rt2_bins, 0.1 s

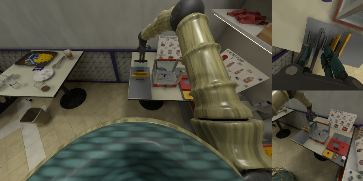R 955 -50 172, 1 0 -100, -100 2 -1, 34. Base. Camera 123 1 768, 58 1 -81, 1 -100 0

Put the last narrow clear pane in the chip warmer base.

0 128 128 127 128 128 128 178 128 128 128
